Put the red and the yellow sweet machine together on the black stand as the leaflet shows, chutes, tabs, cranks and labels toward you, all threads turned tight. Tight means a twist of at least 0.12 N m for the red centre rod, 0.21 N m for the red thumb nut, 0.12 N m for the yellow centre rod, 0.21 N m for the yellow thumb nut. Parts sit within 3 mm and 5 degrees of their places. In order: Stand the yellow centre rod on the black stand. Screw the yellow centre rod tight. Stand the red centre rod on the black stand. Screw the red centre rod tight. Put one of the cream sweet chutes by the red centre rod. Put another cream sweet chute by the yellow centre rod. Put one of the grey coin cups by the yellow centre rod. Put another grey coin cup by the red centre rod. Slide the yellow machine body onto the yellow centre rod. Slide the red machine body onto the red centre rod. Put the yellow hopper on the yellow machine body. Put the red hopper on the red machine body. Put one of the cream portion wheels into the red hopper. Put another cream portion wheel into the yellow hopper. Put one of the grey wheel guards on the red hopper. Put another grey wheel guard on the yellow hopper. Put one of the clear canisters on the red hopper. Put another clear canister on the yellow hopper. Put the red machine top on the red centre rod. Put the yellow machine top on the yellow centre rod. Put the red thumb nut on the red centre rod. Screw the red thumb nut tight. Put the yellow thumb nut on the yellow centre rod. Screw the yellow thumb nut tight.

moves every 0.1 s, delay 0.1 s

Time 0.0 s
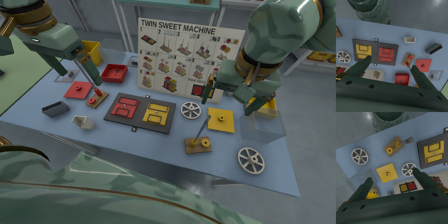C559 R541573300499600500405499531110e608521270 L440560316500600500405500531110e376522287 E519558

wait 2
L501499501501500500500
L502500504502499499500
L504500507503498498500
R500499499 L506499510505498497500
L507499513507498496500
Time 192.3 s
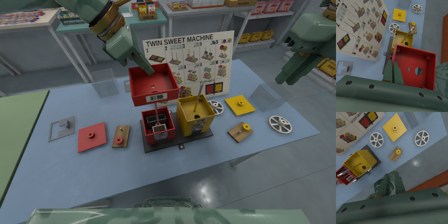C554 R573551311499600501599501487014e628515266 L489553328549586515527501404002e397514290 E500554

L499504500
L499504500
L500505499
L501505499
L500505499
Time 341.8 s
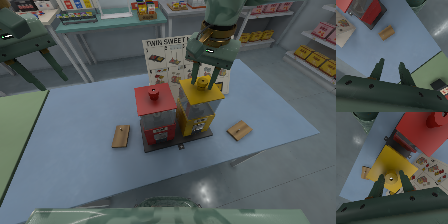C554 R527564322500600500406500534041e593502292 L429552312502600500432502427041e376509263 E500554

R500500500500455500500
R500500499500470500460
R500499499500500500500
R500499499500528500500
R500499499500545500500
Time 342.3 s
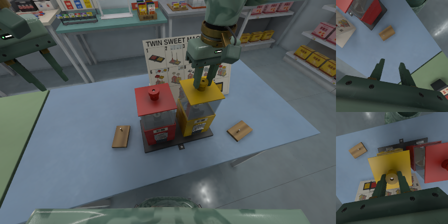C554 R527564323500600500403500474029e592501292 L429552312502600500432502427041e376509263 E500554

R500499499500553500500
R500499499500556500500
R500499499500556500500e500500500
R499499499500556499500
R499499499500557499500
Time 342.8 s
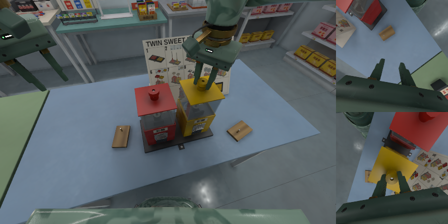C554 R527564323499600500424499565029e593502293 L429552312502600500432502427041e376509263 E500554

R499499500500557500500
R499499500500556500500
R499499500500556500500
R499499500500557500500
R499499500500557500500e500500500
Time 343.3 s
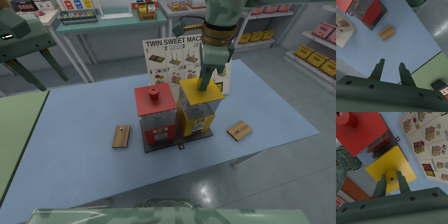C554 R527564322499600500520500598029e593504293 L429552312502600500432502427041e376509263 E500554

R499499500500556500500
R499499500500556499500
R499499500500557500500
R499499501500557500500
R500499501500557500500
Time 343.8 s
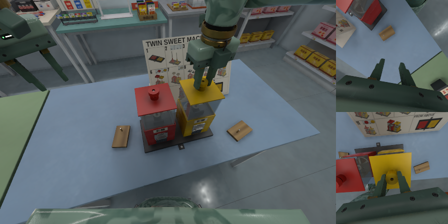C554 R527564322499600500596501529029e594505294 L429552312502600500432502427041e376509263 E500554

R500499501500557500500
R500499501500557500500
R500499500500557500500
R500500500500554500500e499501501
R500500500500541500500
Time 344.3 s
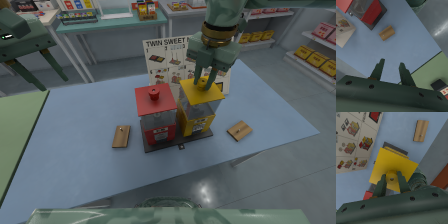C554 R527564322499600500564501423029e594507294 L429552312502600500432502427041e376509263 E500554

R500500500500528500500
R500500500500522500500
R500500500500520500500
R500500500500519500500
R500500500500519500500
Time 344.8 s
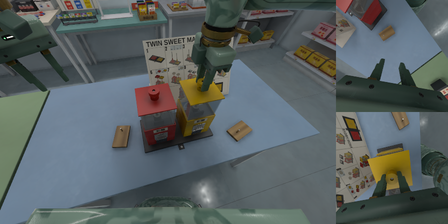C554 R527564323499600500524500403029e594508295 L429552312502600500432502427041e376509263 E500554

R500500500500520500500
R500500500500520500500
R500500500500520500500
R500500500500520500500
R500500500500493500500
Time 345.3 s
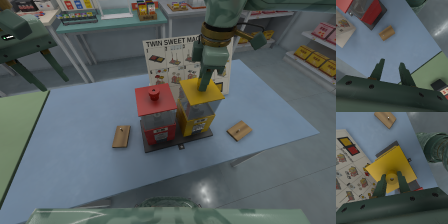C554 R527564323499600500489500401029e594509295 L429552312502600500432502427041e376509263 E500554

hold
hold
R500500500500498500500
hold
R500500500500499500512
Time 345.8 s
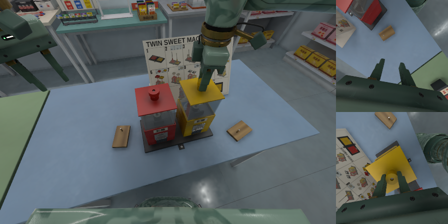C554 R527564323499600500494500400029e594509295 L429552312502600500432502427041e376509263 E500554

hold
hold
R500499499
R500493499
R500484499
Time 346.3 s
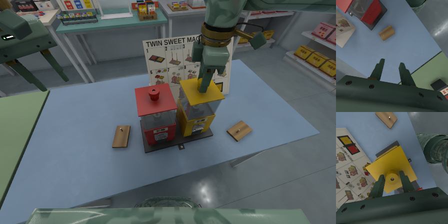C554 R527564323499600500495500400041e594509295 L429552312502600500432502427041e376509263 E500554

R509477497500500500505
R524474494
R539479490500500500511
R550487487
R555494486499500500508
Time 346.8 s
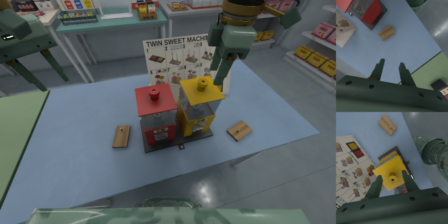C554 R536554321499600501495501400053e602504289 L429552312502600500432502427041e376509263 E500554

R555497486
R553498487499500499506
R549498488
R541498489
R529498492
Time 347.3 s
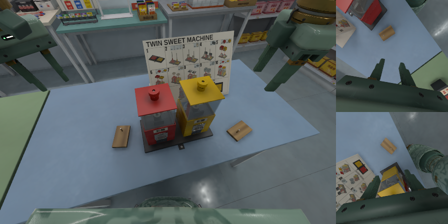C554 R565552314499600500495500400067e622508270 L429552312502600500432502427041e376509263 E500554

R517499496
R507500498
R502500499499500499503
hold
hold
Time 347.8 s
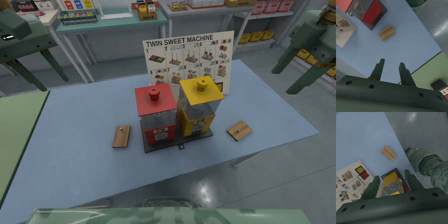C554 R574551312500600499495499400070e627510264 L429552312502600500432502427041e376509263 E500554

hold
hold
hold
hold
hold
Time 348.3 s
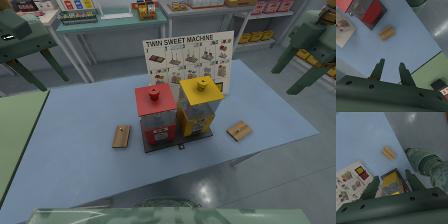C554 R574551312500600499495499400070e627510265 L429552312502600500432502427041e376509263 E500554

hold
hold
hold
hold
hold
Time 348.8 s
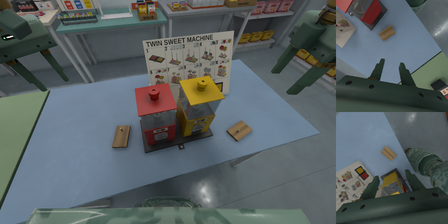C554 R574551312500600499495499400070e627510265 L429552312502600500432502427041e376509263 E500554

done
